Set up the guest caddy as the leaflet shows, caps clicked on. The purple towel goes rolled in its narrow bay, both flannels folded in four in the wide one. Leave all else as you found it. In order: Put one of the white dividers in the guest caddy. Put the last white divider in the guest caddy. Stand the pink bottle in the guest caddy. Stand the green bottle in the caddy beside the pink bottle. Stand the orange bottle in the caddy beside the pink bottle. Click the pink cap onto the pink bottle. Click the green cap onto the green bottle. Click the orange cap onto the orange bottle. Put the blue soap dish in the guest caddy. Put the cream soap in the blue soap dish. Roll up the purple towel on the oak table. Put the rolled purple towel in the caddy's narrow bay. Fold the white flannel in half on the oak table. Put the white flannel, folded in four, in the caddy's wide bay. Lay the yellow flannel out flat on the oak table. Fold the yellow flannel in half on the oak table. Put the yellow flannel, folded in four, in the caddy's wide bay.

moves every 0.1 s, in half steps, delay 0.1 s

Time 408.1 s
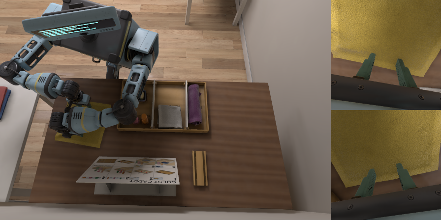C567 R386779372500600500401500513046e312722395 L380780333500600500599500486047e456717340

R501524501e503506500 L498524509
R500522500 L499522507
R499520501 L500520503
R500516500 L500516500
R500512500 L500512500
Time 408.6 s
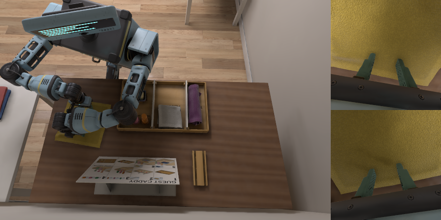C567 R386785373500600500401500514046e312726395 L379786335500600500599500486047e456721341

R501510501 L500512500
R501508501 L500508500
R500506500 L500506500
hold
hold
R500504500500500500490 L500506500500502500490
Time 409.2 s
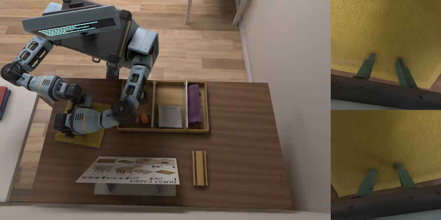C567 R386787373500600500401500514046e313727395 L379788335500600500599500486046e456722341

R500504500500500500490 L500506500500502500490
hold
hold
R500504500501500501497 L501504499501498499497
hold
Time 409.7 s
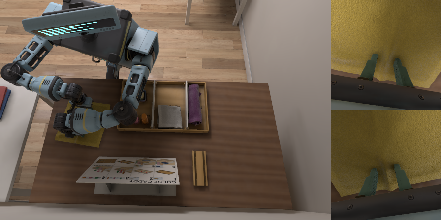C567 R386787373500600500401500514034e313727395 L379788335500600500599500485034e456722341

hold
R500504500500500500494 L501506501500500500494
hold
hold
hold
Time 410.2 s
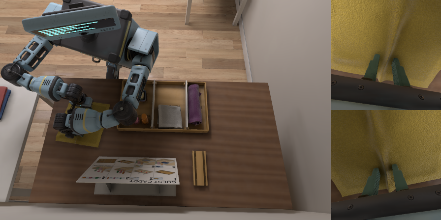C567 R386787373500600500401500514028e313727394 L379788335499600500599500486029e456722341

R499504499501500499495 L501506499501500499494
hold
hold
R500504500500500500494 L501506501500500500495
hold
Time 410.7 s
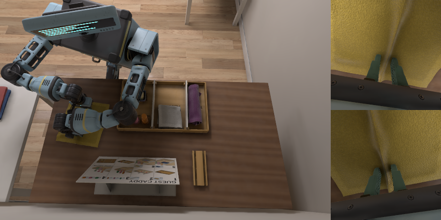C567 R386787373500600500401500514019e313727395 L379788335500600500599500486019e456722341

hold
R499504501500500500495 L501504499501500499495
hold
hold
R500504500501500501493 L500506500499500499493
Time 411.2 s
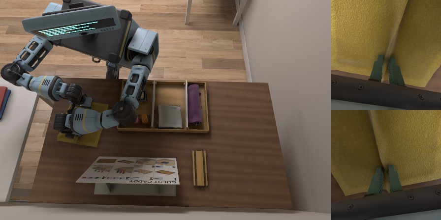C567 R386787373500600500401500514014e312727395 L379788335500600501599500486014e456722341

R500504500501500501493 L500506500499500499493
L501504501500500500500
hold
R500504500
R500504500500500500490
hold
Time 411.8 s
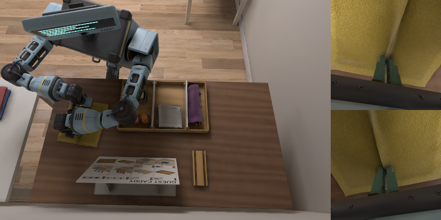C567 R386787373500600500401500514006e313727395 L379788335500600500599500486006e456722341

hold
hold
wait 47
R497498500 L500498500
R497490500 L497490500
R496476502 L494476500
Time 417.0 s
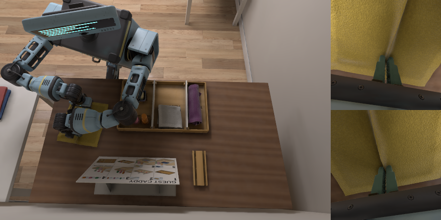C567 R386786373500600500401500514004e312726395 L379787335500600500599500486006e456721341

R494464500 L493464502
R492458501 L493458502
R490458502 L492456503
R487458502 L489456504
R483456501500498500500 L485456502500498500500e488470505
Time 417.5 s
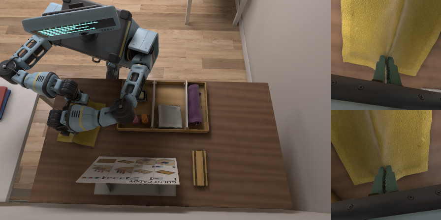C567 R384776373500600500401500514004e311722395 L377777336500600500599500486006e454717341

R473456503500496500500 L479456503500496500500
R466454502500494500500 L473454503500494500500
R462456504501494501500e473468521 L469456505500494500500
R462456504501494501500 L470456503500494500500
R463458505500492500500 L470456503500494500500
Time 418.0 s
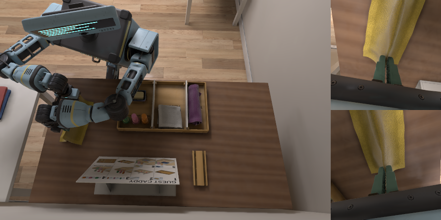C567 R375763374500600500400500510004e304714400 L370764336500600500600500490006e448711343

R463458505500492500500 L470456503500492500500
R462458504500494500500 L470458503500492500500
R465462504500494500500 L475462504500494500500
R476472503 L480472504
R486482501501498501500 L487482502500498500500
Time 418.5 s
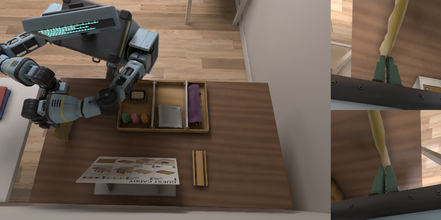C567 R365752375500600500400500504004e296708408 L362752337500600500600500496006e439705348

R493492499501498501500 L494492500
hold
hold
hold
hold
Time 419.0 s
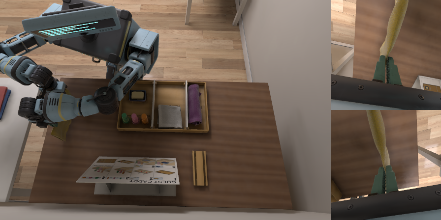C567 R364751375500600500400500503004e296708408 L362751337500600500600500497006e438704348

hold
hold
hold
hold
hold
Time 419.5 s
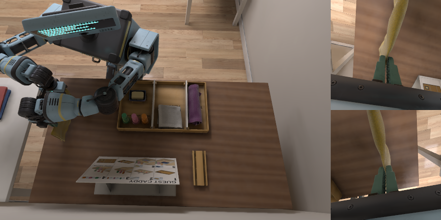C567 R364751375500600500400500503004e296708408 L362751337500600500600500497006e438704348

hold
hold
hold
hold
hold
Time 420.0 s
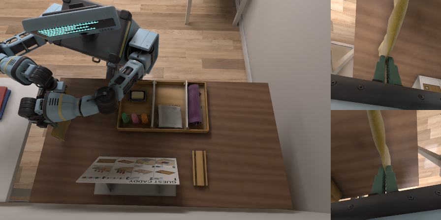C567 R364751375500600500400500503004e296708408 L362751337500600500600500497006e438704348

hold
hold
hold
hold
R504502501 L503504500500500503500
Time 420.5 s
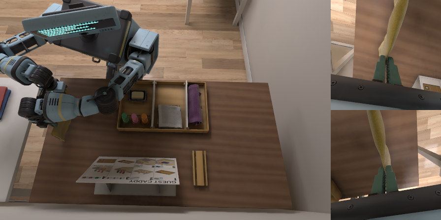C567 R364751375500600500400500503004e296708408 L362751337500600500600500497006e438704348

R508506499499500504500 L508508499
R517512499501500508500 L518512497500500506500e535500485
R524518500502498510500 L525516498502498510500
R527520500501498511500 L528520498501498511500
R527522500499500513500 L528522498501500511500
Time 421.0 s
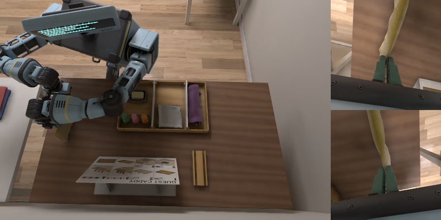C567 R369754375493600501400493502004e302708403 L367755337493600500600507498006e447706344

R527522500498500511500 L527522500501500511500
R527524500499500510500 L525524498501500511500
R525524498501500511500 L525524498501500511500
R525524498501500511500e539496474 L525524498501500511500
R525522498501500511500e542482476 L525526498501500511500
